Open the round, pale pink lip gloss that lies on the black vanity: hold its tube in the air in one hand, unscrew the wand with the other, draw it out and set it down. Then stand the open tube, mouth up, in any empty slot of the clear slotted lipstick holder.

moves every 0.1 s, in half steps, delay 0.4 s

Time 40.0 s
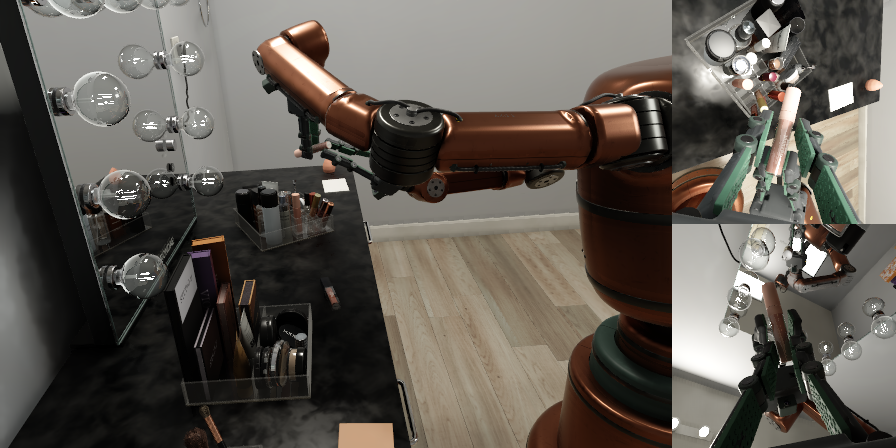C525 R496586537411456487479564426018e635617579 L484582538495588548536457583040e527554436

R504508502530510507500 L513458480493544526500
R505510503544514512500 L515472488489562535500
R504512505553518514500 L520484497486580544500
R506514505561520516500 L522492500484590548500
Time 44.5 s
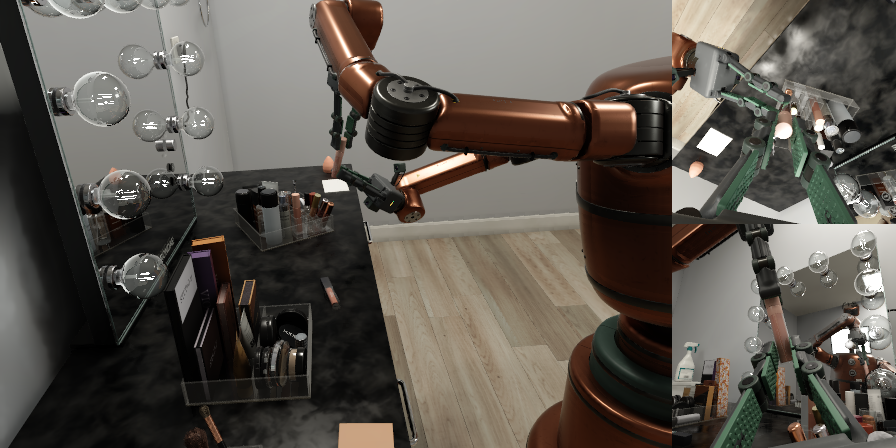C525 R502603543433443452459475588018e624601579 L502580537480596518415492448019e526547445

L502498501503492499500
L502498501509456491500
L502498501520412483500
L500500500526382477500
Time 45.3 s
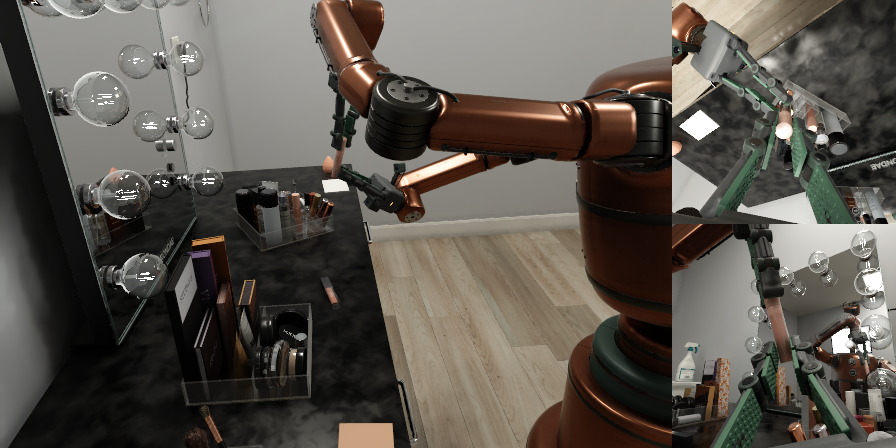C525 R502603543433443452458476588018e624601579 L502580537479596518444504417018e526548445

L503500499527370474500
L503500499527368474500
L503500499527368474500
L502498501527368474500
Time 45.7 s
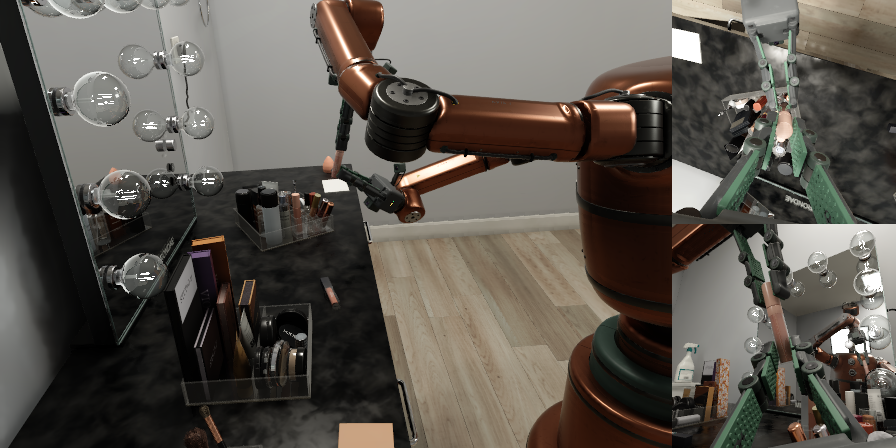C525 R502603543433443453459476588018e624601579 L502580537480596518521523405018e526548445

L502498501527370474500
L502500501526370473500
L503500499526370473500
L503500499526370473500
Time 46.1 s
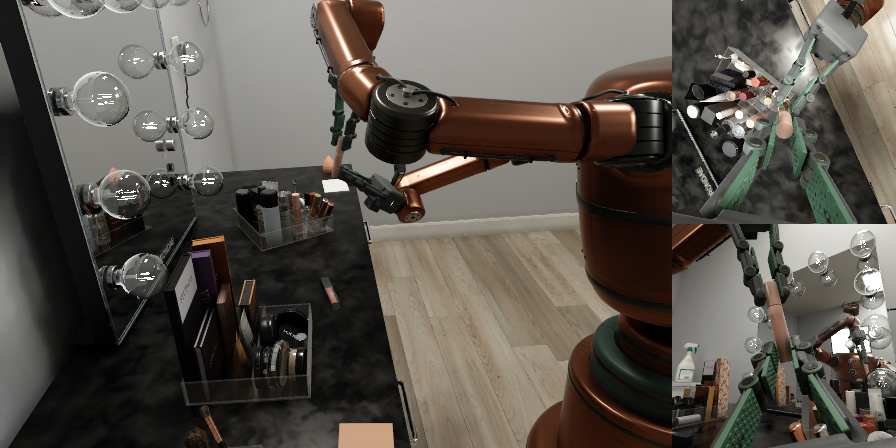C525 R502603543433443453458476588018e624601579 L502580537479596519585527455018e526549445

L503498499527370474500
L503498499528370472500
L503498499528370472500
L502498501528370472500
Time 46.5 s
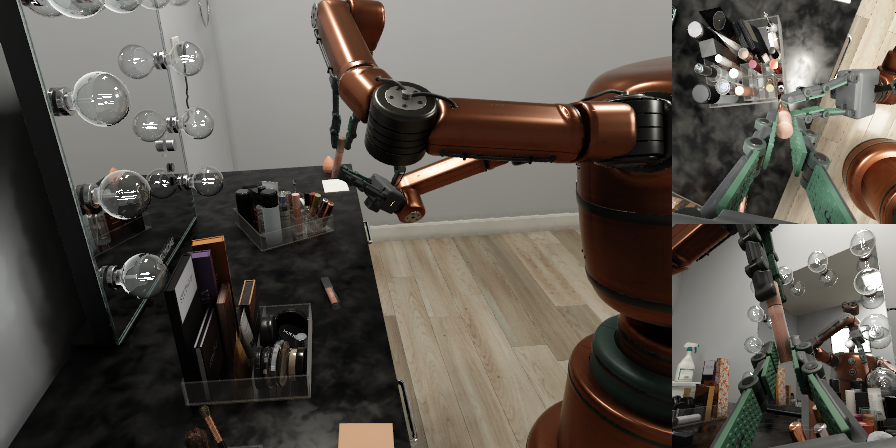C525 R502603543433443452459476588018e624601579 L502580537479596518593514534018e526550446

L504498502527370474500
L502498501527370474500
L503498499529370475500
L503500499529370475500
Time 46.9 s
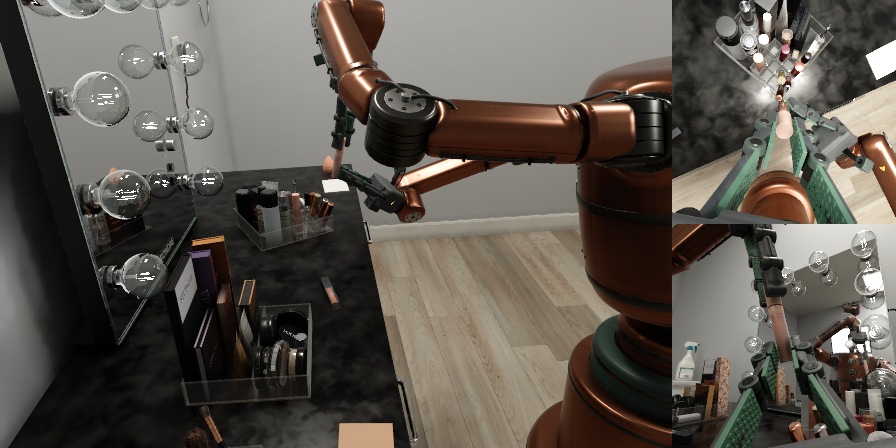C525 R502603543433443452459475588018e624601579 L502580537479596518541492591018e525551446

L503500499529370475500
L502500501527370474500
L502498501527376474510
L502498501519414481500
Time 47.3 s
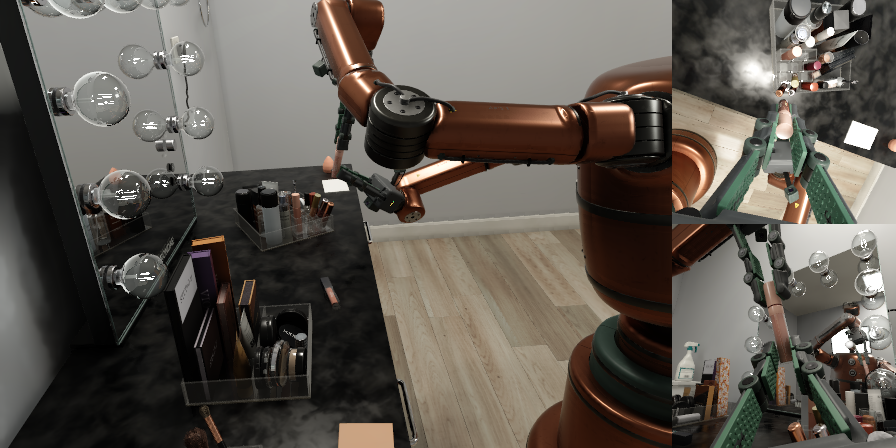C525 R502603543433443452459475587018e624600579 L502579537479596518462475589018e525552447

L501500498510456489500
L501500498
L501500498497504501500
L502498501490546511500
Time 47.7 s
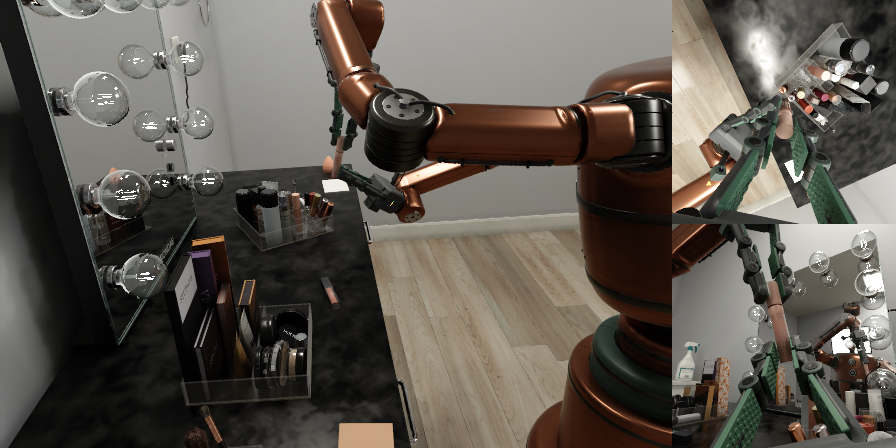C525 R502603543433443452459475588018e624601579 L503579537480596518410474536025e525553447

L502498501481592519500
L502498501474624523500
L501498498471636525500
L500498500473638526500
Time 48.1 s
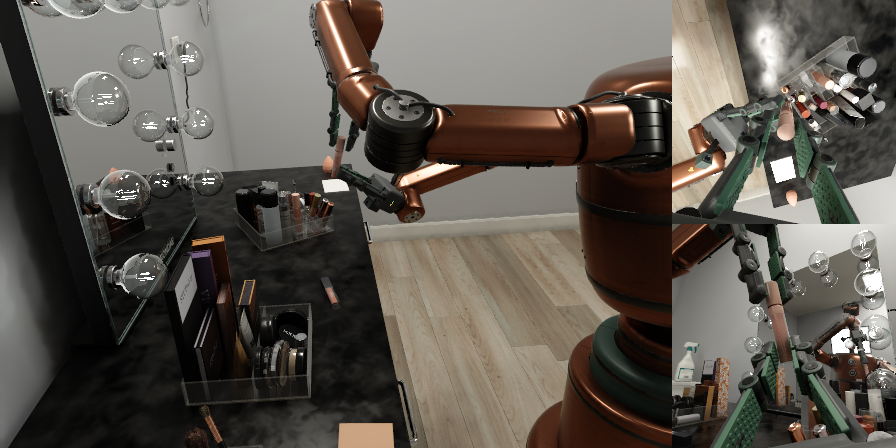C525 R502603543433443452459475588018e624601579 L503580537480596518411475538028e525553447

L500498500473638526500
L502500501473638526500
L502500501473638526500
L502500501473638526500
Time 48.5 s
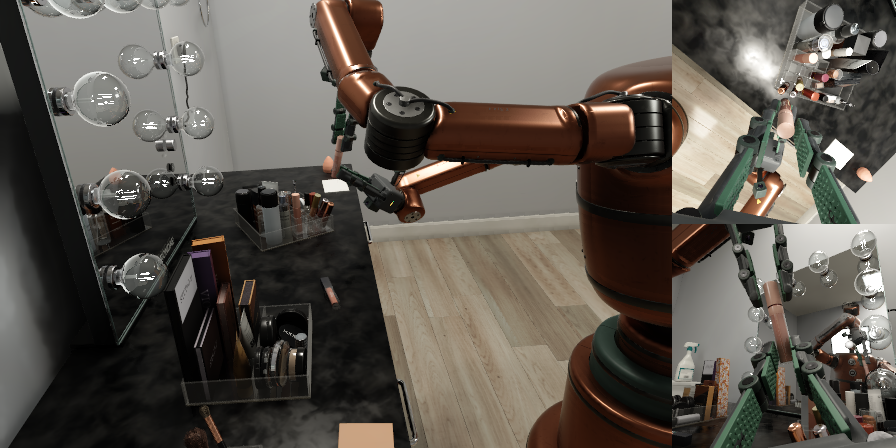C525 R502603543433443452459475588018e624601579 L503579537480596518469476592028e525552447

L501498498473636526500
L501498498472636528500
L500498500472638528500
L502498501470638527500
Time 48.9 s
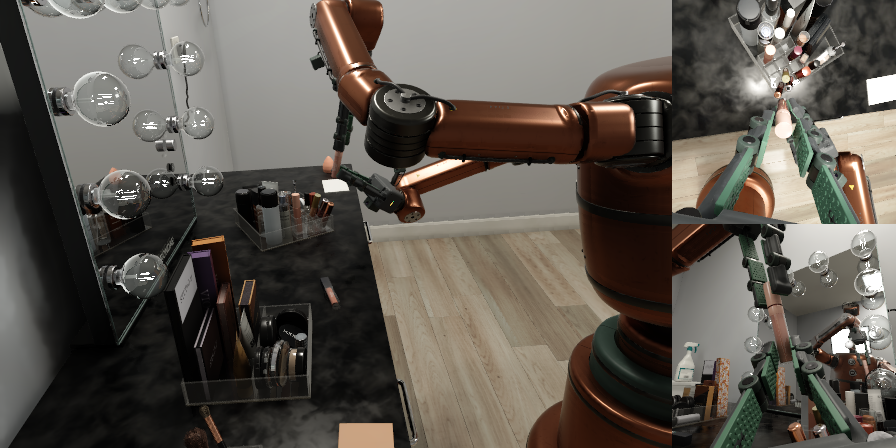C525 R502603543433443452459475588018e624601579 L503580537480596518552494585028e525551446

L500498500474630525484
L501500498482590518500
L501500498491546509500
hold
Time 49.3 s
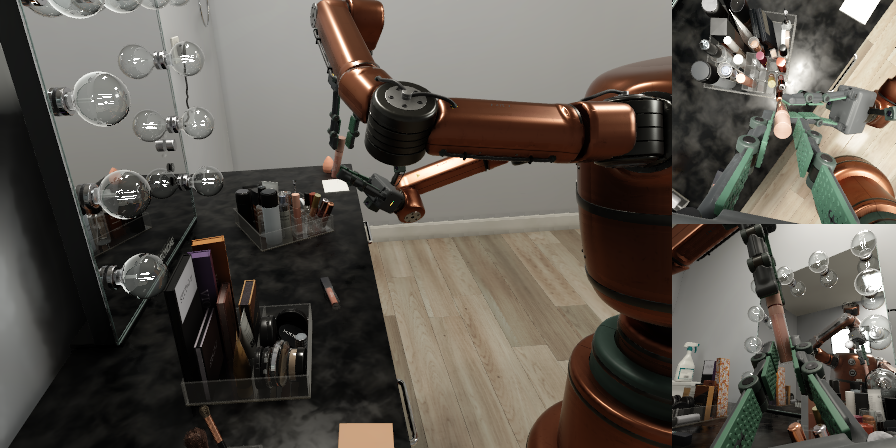C525 R502603543433443452459475588018e624601579 L503579537480596518597517518028e526549446

hold
hold
hold
L502498501500500500492
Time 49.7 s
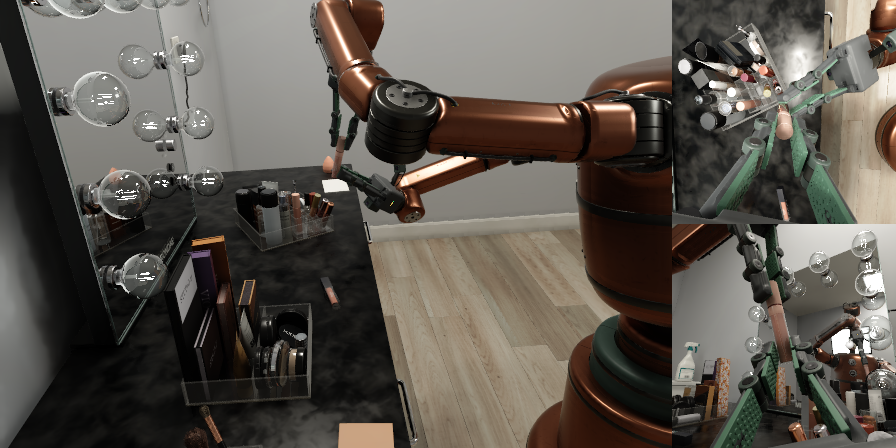C525 R502603543433443452459475588018e624601579 L502579537480596518594524477019e526549445

L502498501501492498500
L502498501510454489500
L503500499519408481500
L503500499526376475500
L503500499527366474500
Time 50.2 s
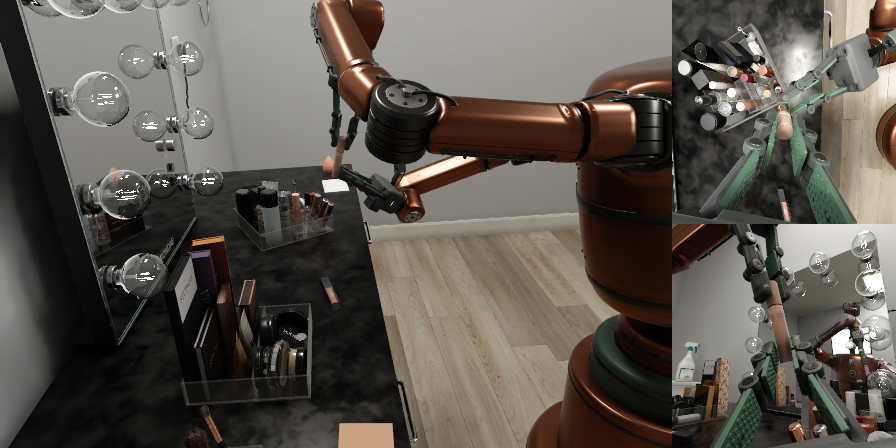C525 R502603543433443452459475588018e624601579 L502579537479596518594524477018e526549445

L503498499528364472500
L503498499528362472500
L503498499529362470500
L504498500529362470500
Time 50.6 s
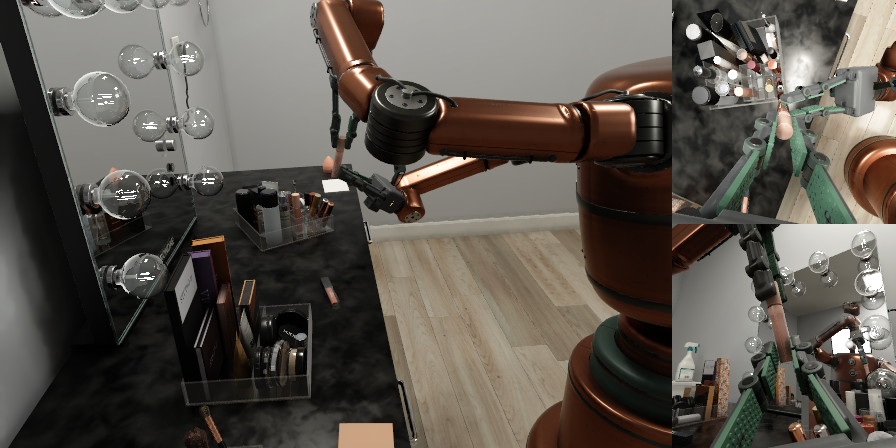C525 R502603543433443452459475588018e624601579 L502579537479596519594514532018e526550445

L503498499529362470500
L504498500528362472500
L503496499530362473500
L504496500530362473500
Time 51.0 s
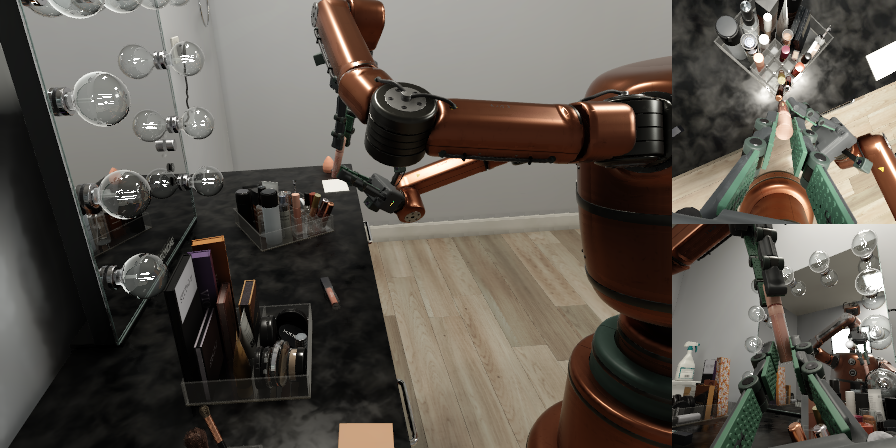C525 R502603543433443452459475587018e624600579 L502579537479596518539491592018e525551446

L503494499530362473500e501492498
L503494499527370474500e502484496
L503494499519410481500
L503496499510454489500
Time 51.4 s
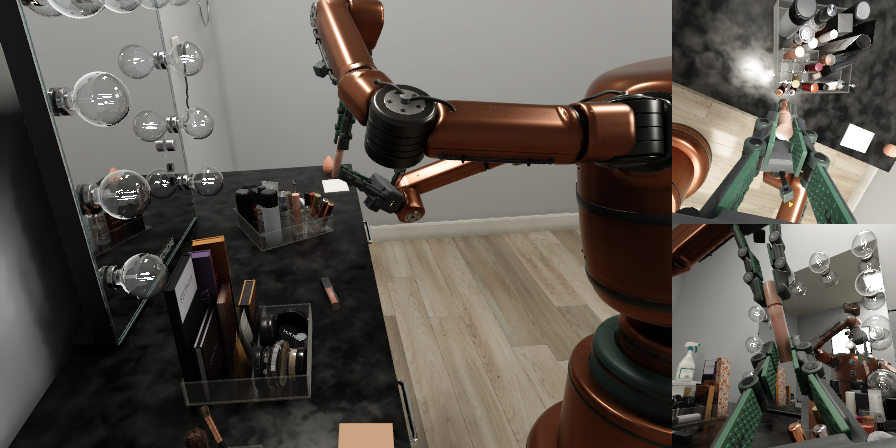C525 R502603543433443452459475587018e624600579 L503579537479596518456474586018e525552446

hold
hold
hold
L503498499498500499512
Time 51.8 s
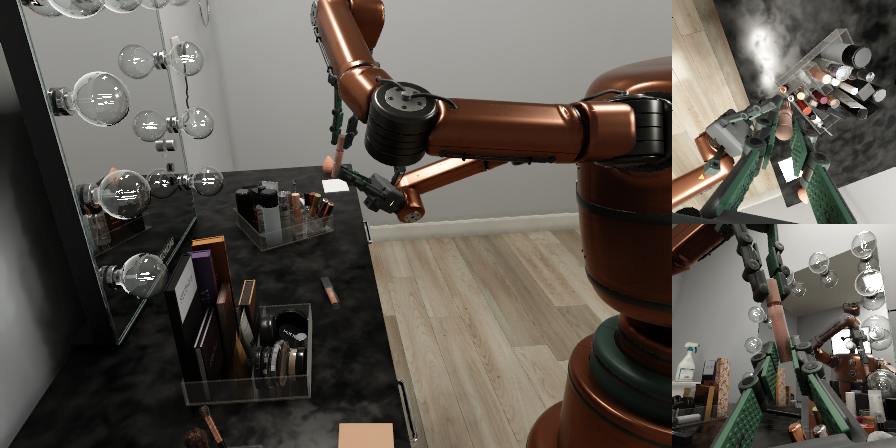C525 R502603543433443452459475588018e624601579 L503578537480596518409475533018e526550446

hold
hold
hold
hold
hold
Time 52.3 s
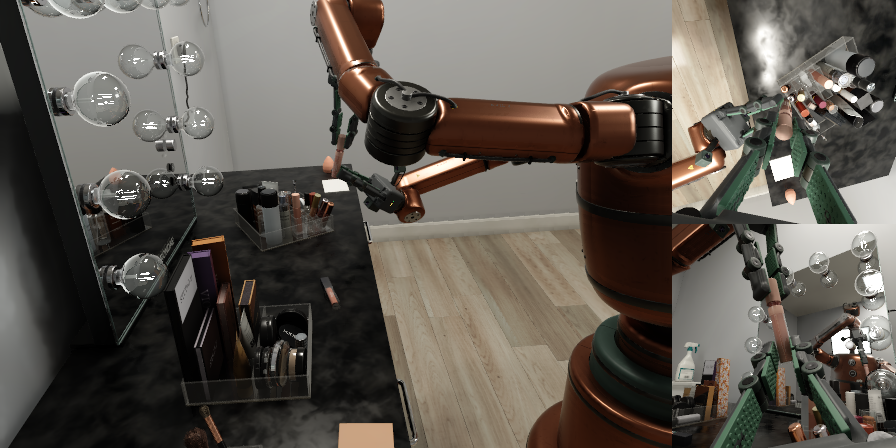C525 R502603543433443452459475588018e624601579 L503578537480596518408475530018e526550446

L500498500502502501500
L498500499507512495500
L496502498514526487500
L492506494523544478500
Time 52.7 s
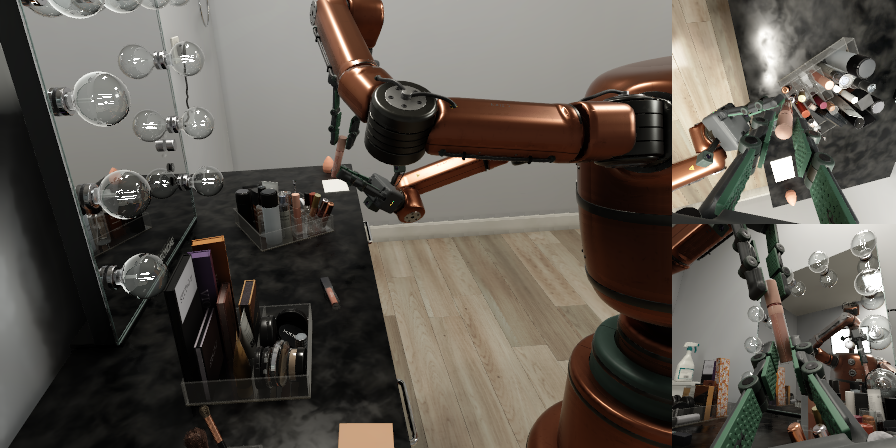C525 R502603543433443452459475588018e624601579 L503578537481596518408476531030e526550446

L490506493532558474500
L489506492541564474500
L489504492544562476500
L490506493542554481500
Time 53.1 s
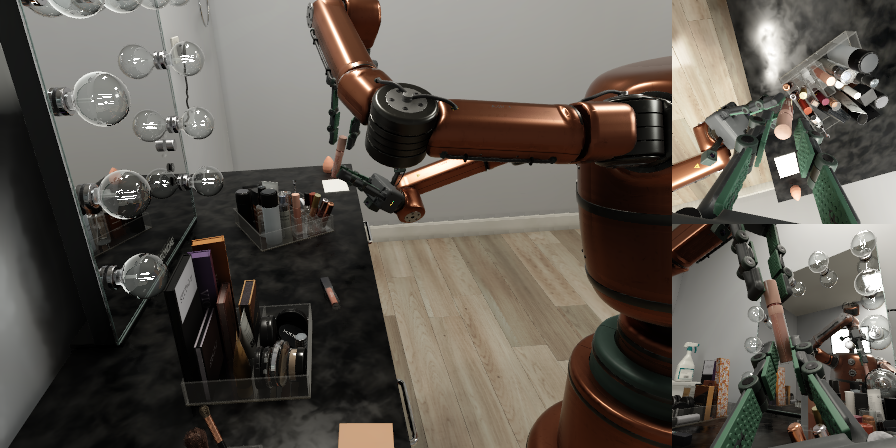C525 R502603543433443452459475588018e624601579 L503579537487596524410478538030e526552442

L493504496534542486482
L498502499522524493500
hold
hold
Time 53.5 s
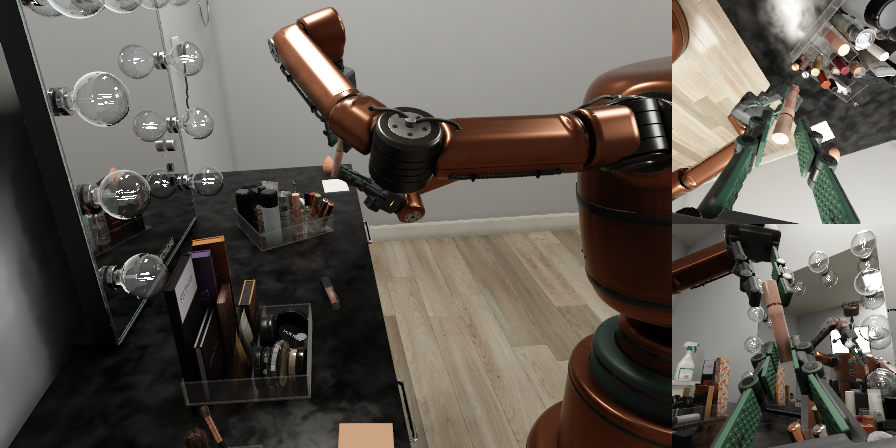C525 R502603543433443452459475588018e624601579 L500580535515587546427479564030e526561435

hold
hold
L500500500
L500500500500502500492
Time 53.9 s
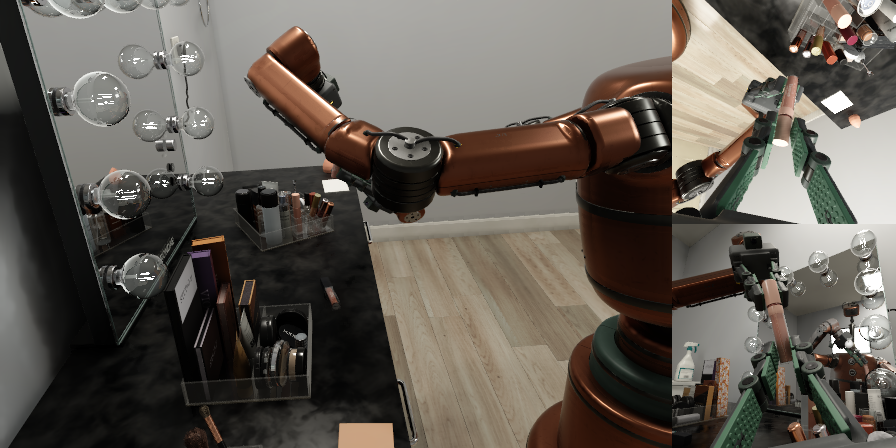C525 R502603543433443452459475588018e624601579 L500580535526580554435473571019e527565435

L500498500
L503496499
L505490498
L507476495
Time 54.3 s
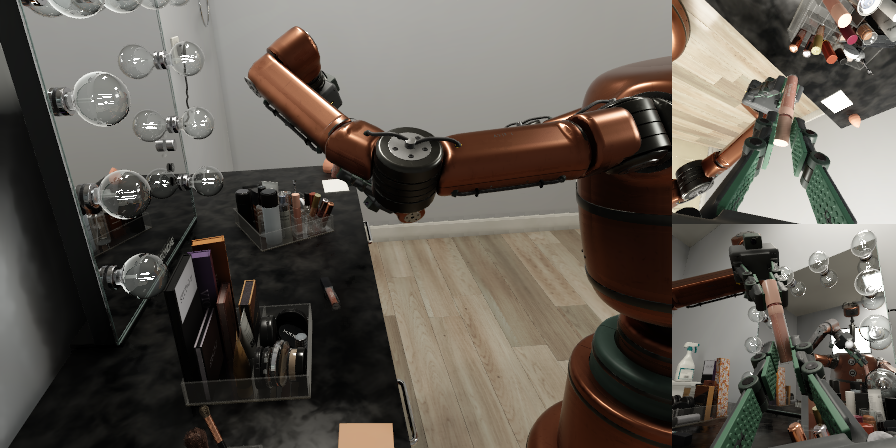C525 R502603543433443452459475588018e624601579 L500580535526580554435473571018e527565435

L510460494
L512444490
L514432487
L515426481
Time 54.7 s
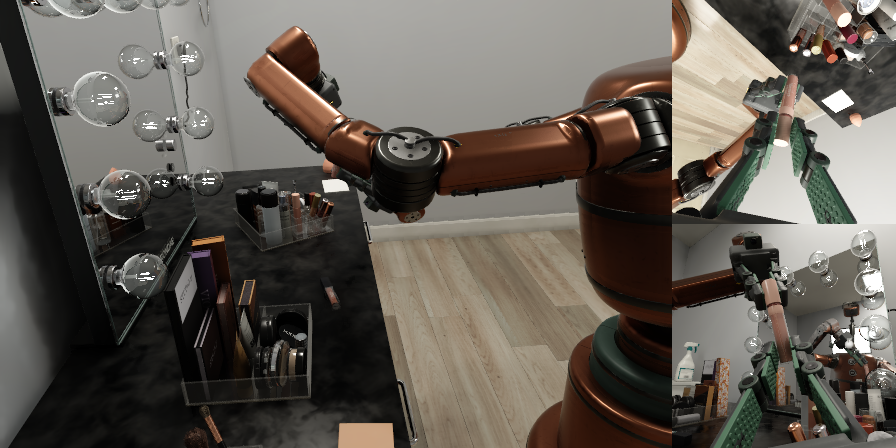C525 R502603543433443452459475588018e624601579 L500579535526580554436473572018e527564435

L514430473
L508444463499500502500
L500466453497500505500
L495500450493502517500
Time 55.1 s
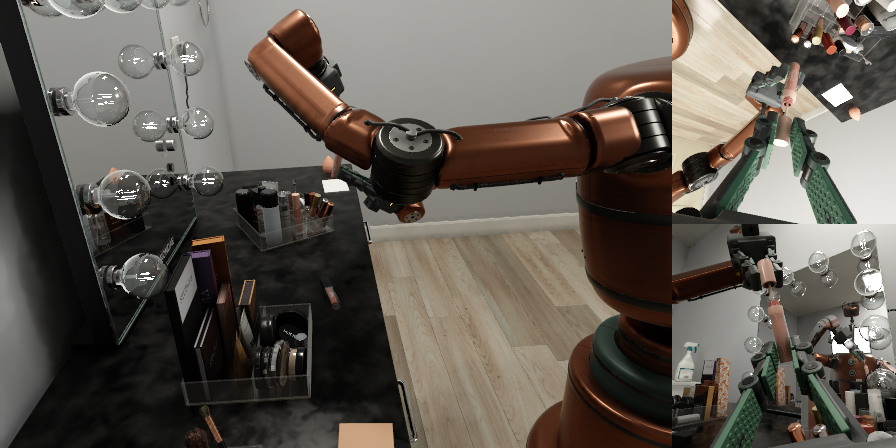C525 R502603543433443452459475588018e624601579 L502570533526580554436473572018e527559435

L493534453491502529500
L495564466486504544500
L499584477482506556500
L502596488476508562500
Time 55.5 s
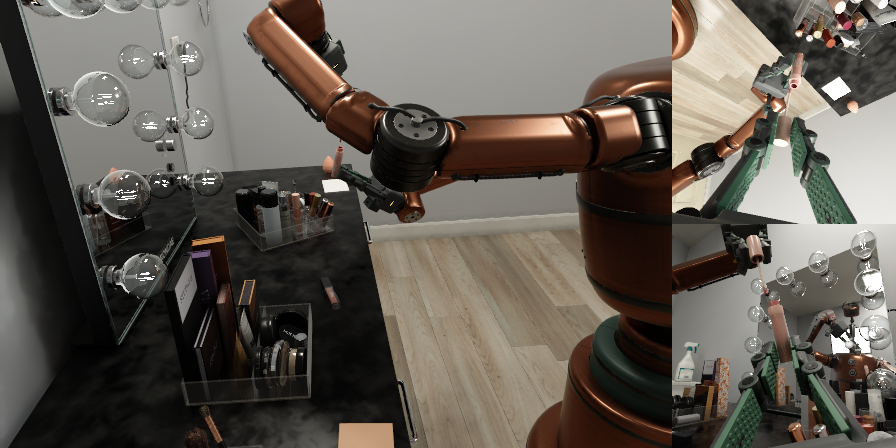C525 R502603543433443452459475588018e624601579 L503561526524581553436472572018e528555430

L502602492473510565500
L504604493468510565500
L504606493467510564500
L504606493463508562500
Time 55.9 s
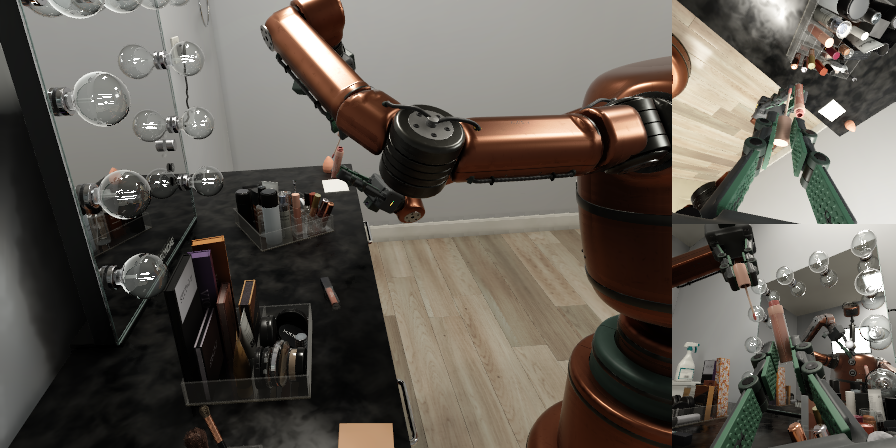C525 R502603543433443452459475588018e624601579 L502573520502589545447463576018e532554419

L504604493459508560500
L503604495456506558500
L504602497454504557500
L504602497453502555500
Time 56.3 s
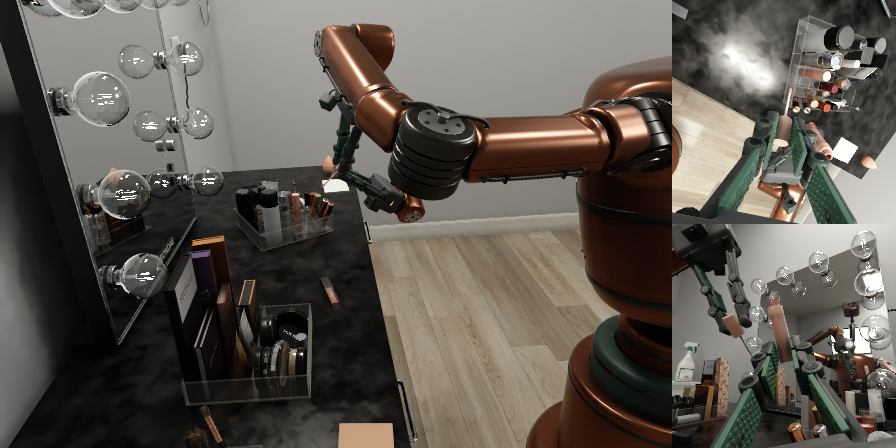C525 R502603543433443452459475588018e624601579 L502592519467590528468462587018e532554417

L505600498453502550500e477558603
L505590498460500542500e483540597
L505578498467500532500e488516591
L503562499478498520500e491502568
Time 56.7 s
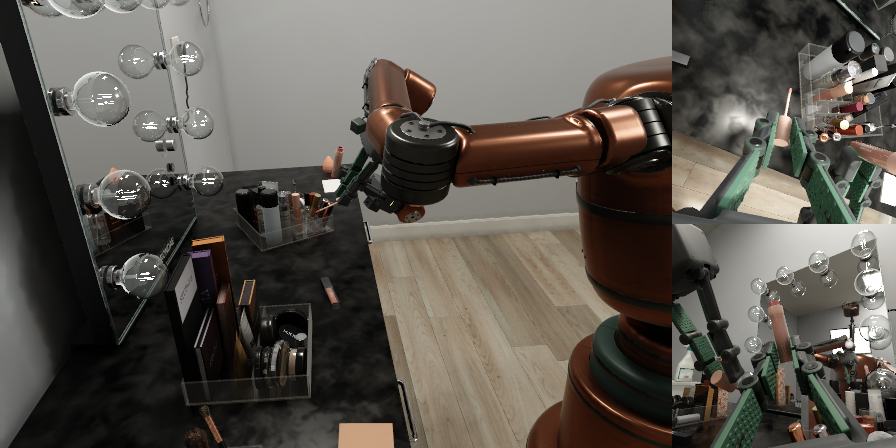C525 R502603543433443452459475588018e624601579 L503611518438578507482478596018e528562430

L501550498e496494546
L501540498e499496524
L501532498498500499500e499494515
L500524500e499494511
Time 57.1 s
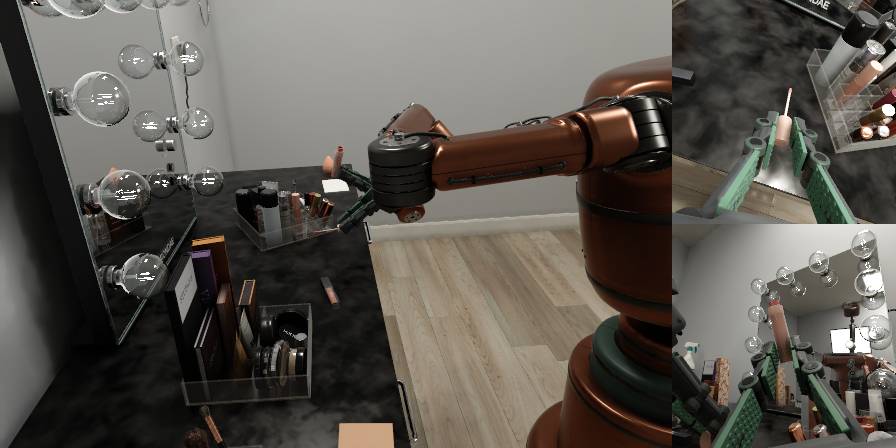C525 R502603543433443452459475588018e624601579 L503626518420560491486497599018e525567446

L502516501500500500514e499490511
hold
hold
hold
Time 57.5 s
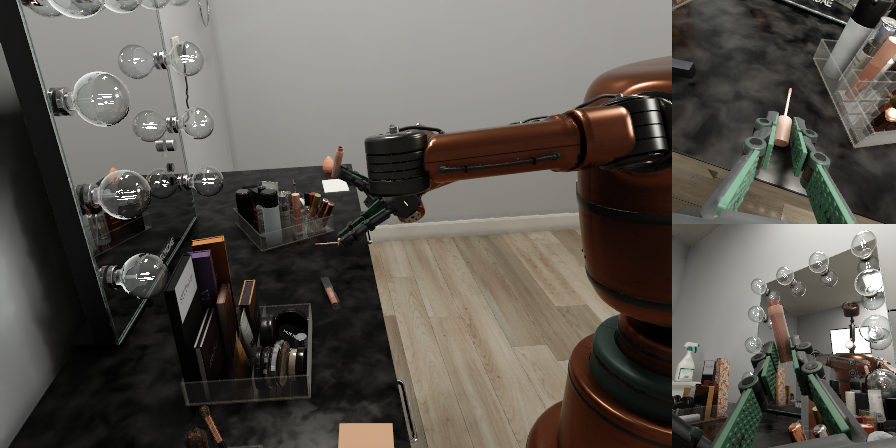C525 R502603543433443452459475588018e624600579 L503634517419557488486500599018e525566450

hold
hold
L502492501500500500504
L504482500e498478504
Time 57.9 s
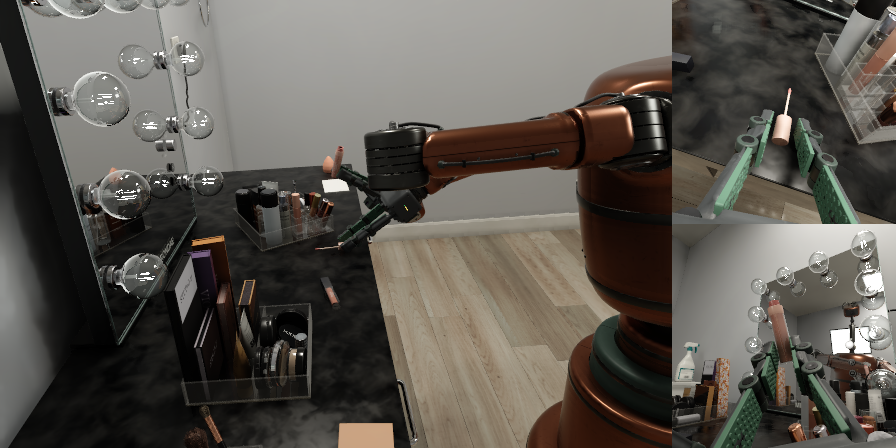C525 R502603543433443452459475588018e624600579 L503635518419557488486500599032e525565451

L508464502e498458508
L515446501e499438511
L526422507504500497500e503428508
L537404511505500494500e504424502
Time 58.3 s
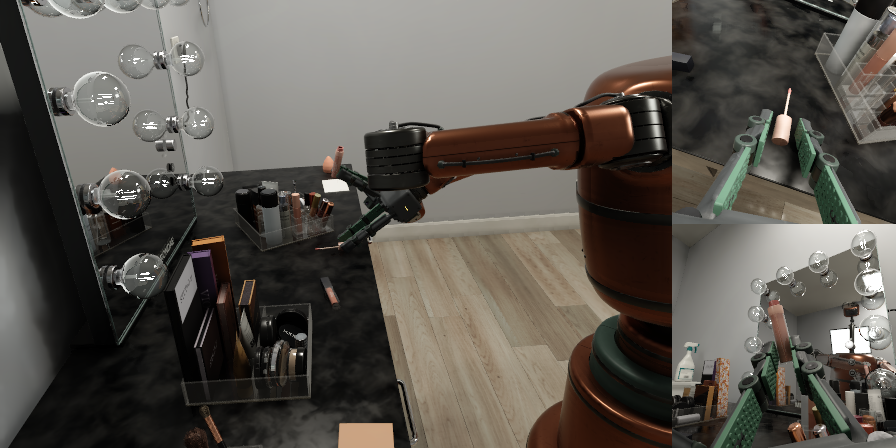C525 R502603543433443452459475588018e624600579 L503635518419557488486500599034e525564451

L548386516509500491500e510412503
Re502502501 L553378519510500489500e512416499
L551374524513500489500e518408500
L545378526514500487500e520414497
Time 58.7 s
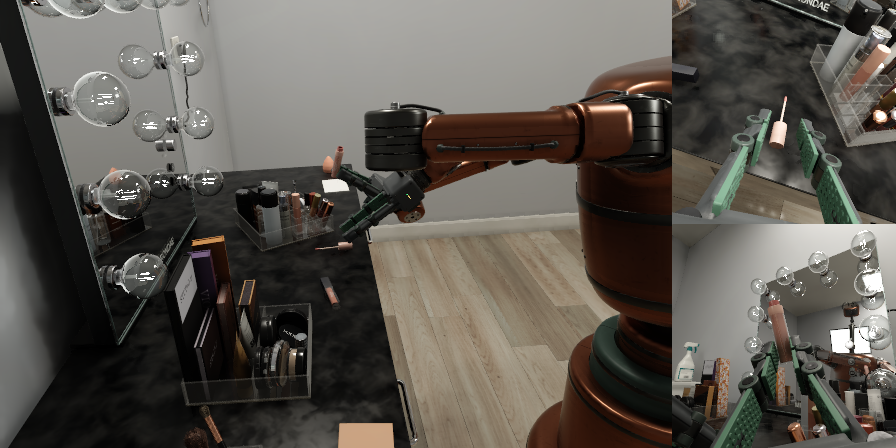C525 R502603543433443452459475588018e624600579 L506624518419558489486499599036e525553452

L532384533514500487500e518426491
L521388534514500487500e516446490
L506394535514500487500e515458490
L496402538514498487500
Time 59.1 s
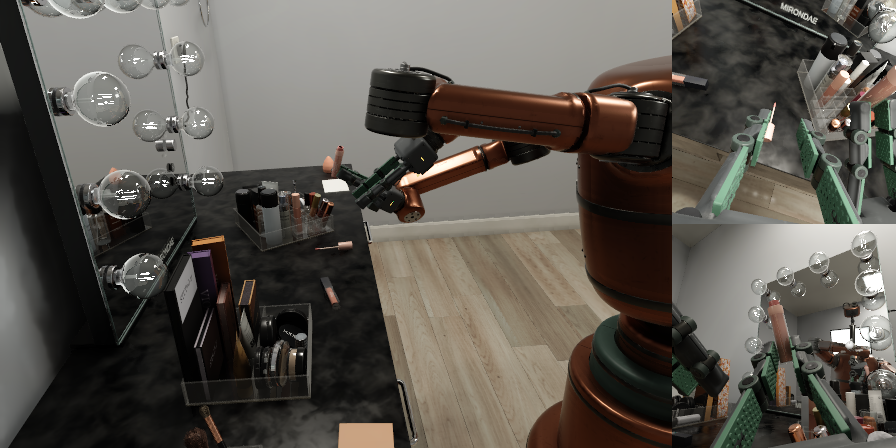C525 R502603543433443452459475588018e624601578 L515603522423564494486493599036e527537451

L483412541514498487500
L474424541513500489500
L464448535509500491500
L460476529508500493500
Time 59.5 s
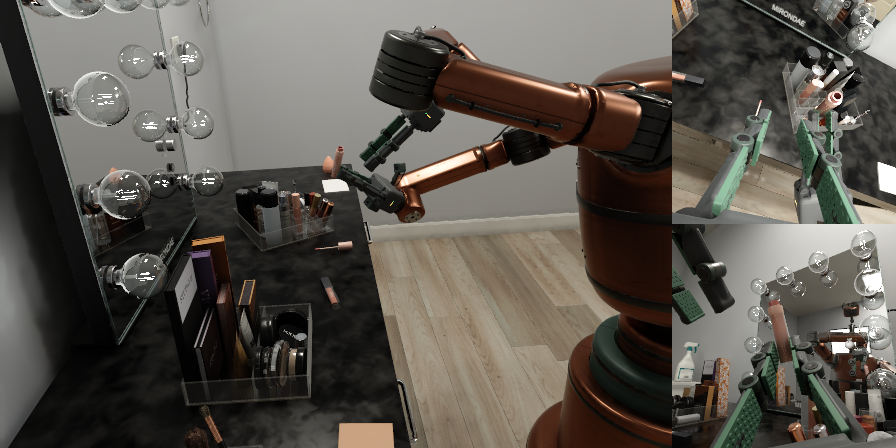C525 R502603543433443452459475588018e624601579 L518584528429570500485486598036e530528449

L459506522
L464526513
L472530506
L483524502
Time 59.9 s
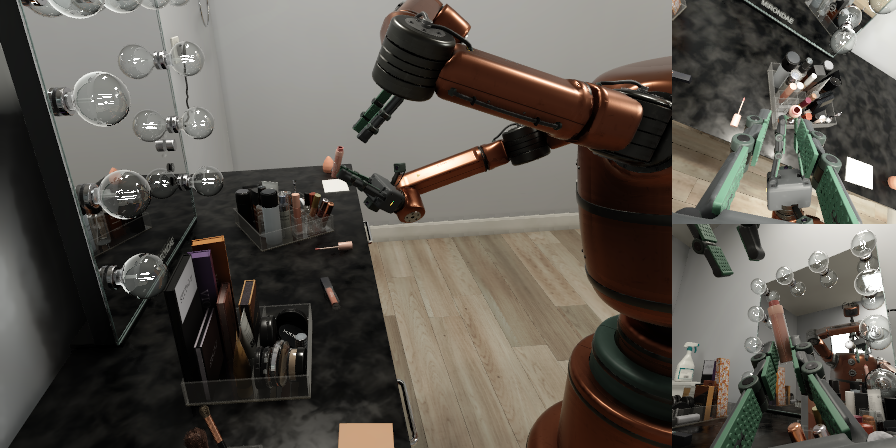C525 R502603543433443452459475588018e624601579 L514572535434575504483480597036e531526450

L492512503
hold
hold
hold
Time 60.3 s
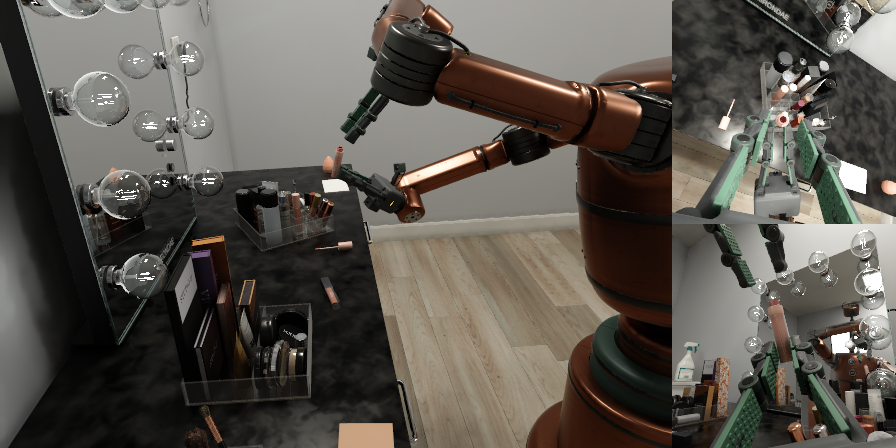C525 R502603543433443452459475588018e624601579 L507575537435576505483479596036e530529449

L500504500500500500493
L499510502
L498522504
L496530507
L494536508
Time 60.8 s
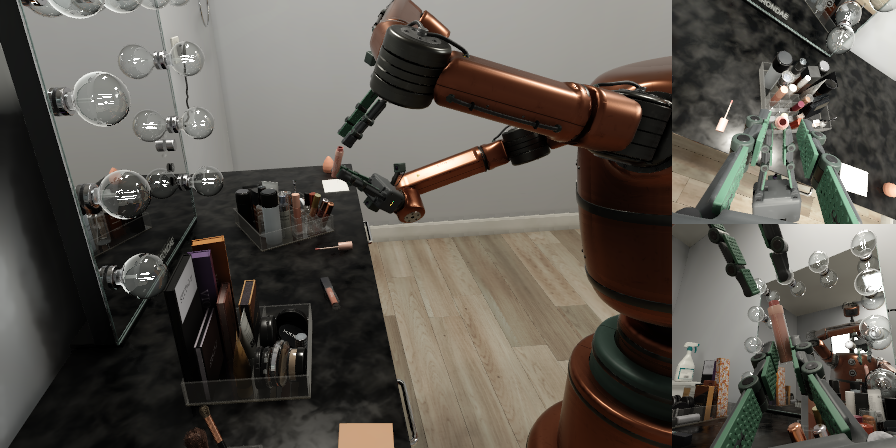C525 R502603543433443452459475588018e624601579 L507577537435576505483479596036e530529449

L493536510
L495530506
L497522505e499502502
hold
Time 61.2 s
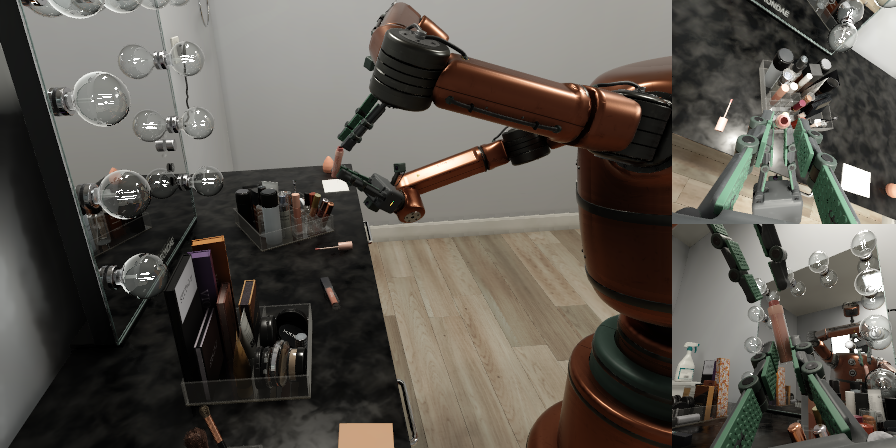C525 R502603543433443452459475588018e624601579 L506581538435576505483479596029e529531450

hold
hold
L502498501500500500480
hold
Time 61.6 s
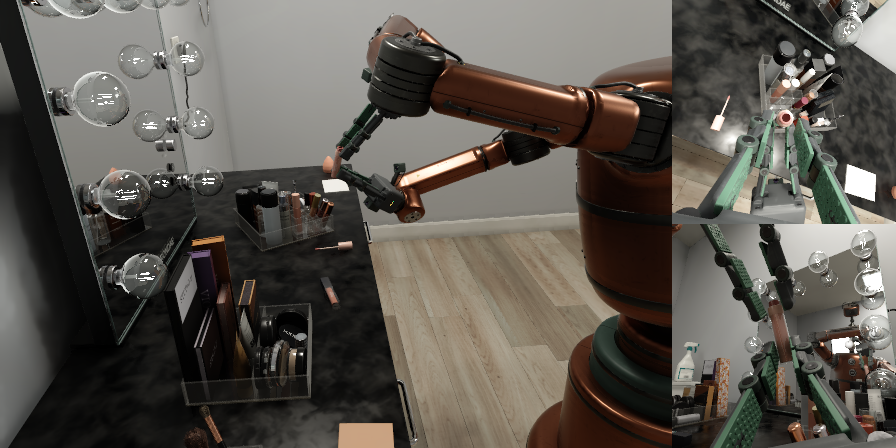C525 R502603543433443452459475588018e624601579 L505586539435576505483479596029e529532451

hold
hold
hold
hold
hold
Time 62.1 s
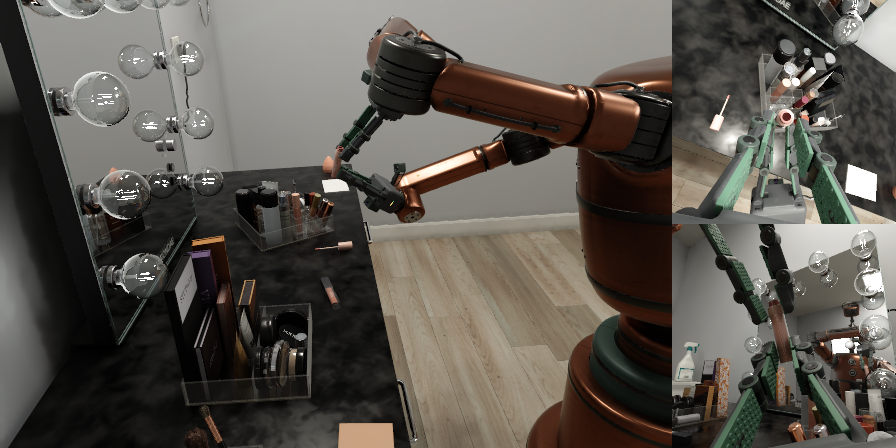C525 R502603543433443452459475588018e624601579 L505586539435576505483479596022e529532451

hold
hold
hold
R501500498502500501522
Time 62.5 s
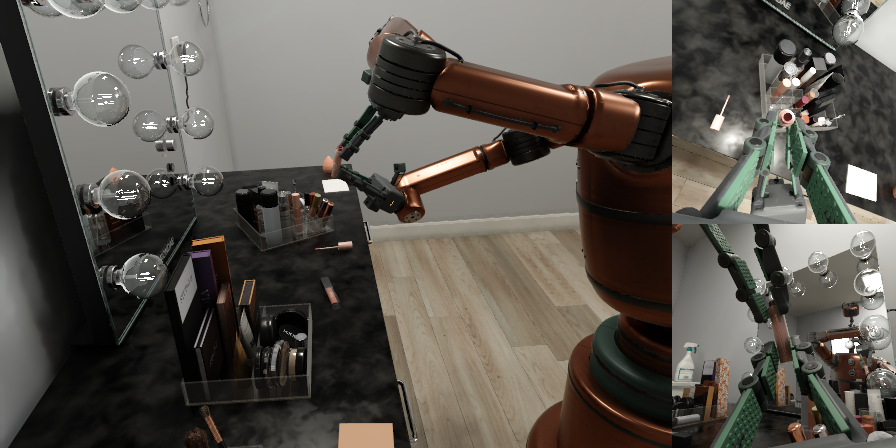C525 R502603543433443453459475588018e624601579 L505586539435576505483479596018e529532451

hold
hold
hold
L501500498
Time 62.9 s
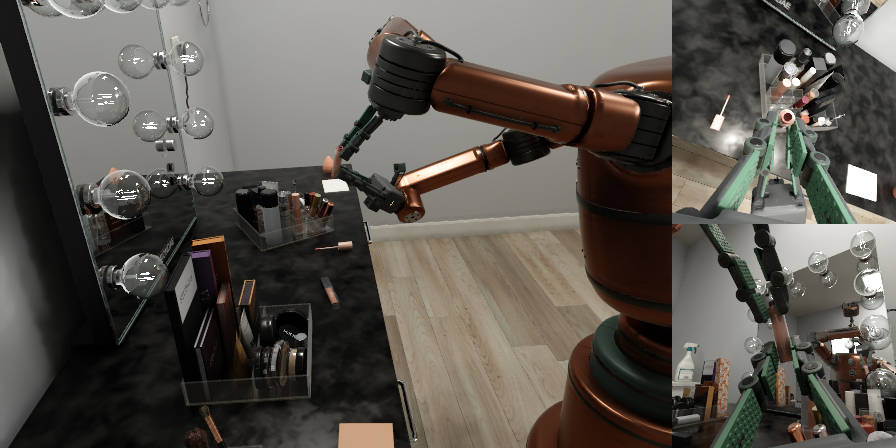C525 R502603543433443452459475588019e624601579 L505586539435576505483479596018e529532451

hold
R503500504 L501496498
R506504505 L503490499
R515510510 L504480497
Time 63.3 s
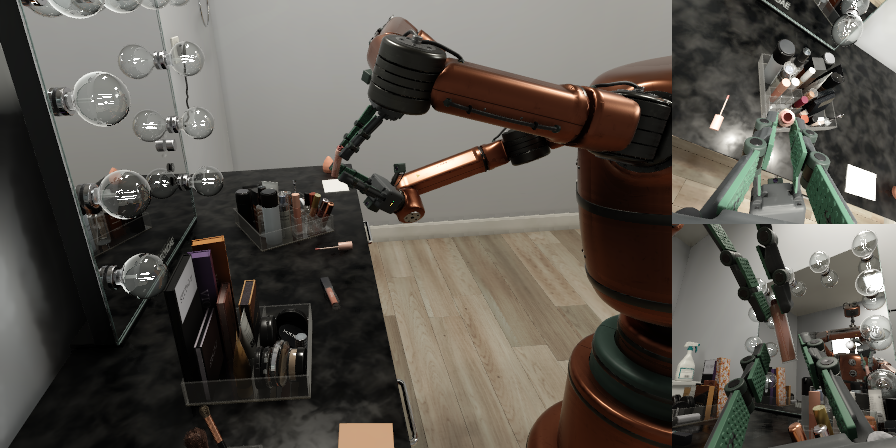C525 R502603543433443452459475588040e624601578 L505586539435576505483479596018e529532451

R524518515 L505472496501498498500
R532524521 L498470495498494495500
R540530528 L486476497496488491500
R541532529 L468490501493478487500
R540532528 L450508505490470484500
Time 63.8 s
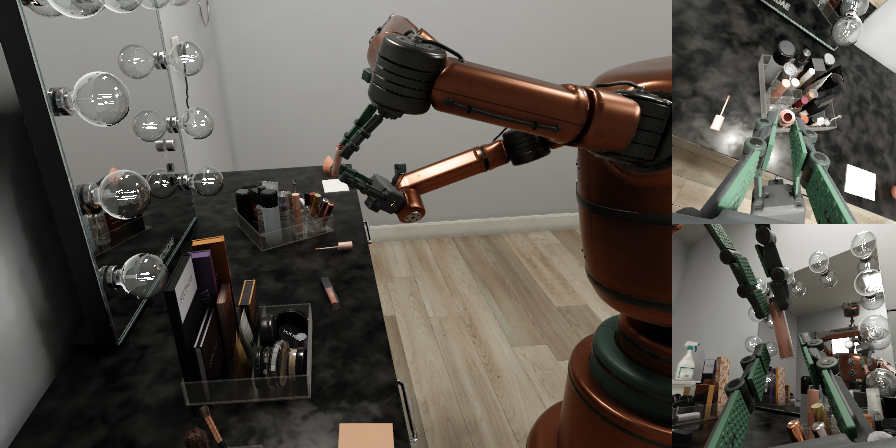C525 R503604544433443452459475588040e626602581 L505584539435576505483479596018e529531451

R532526521500500500500 L437524508490464481500
R522518514 L429534510488460480500
R514510507 L433538512487462482500
R507504504 L440540511488468485500
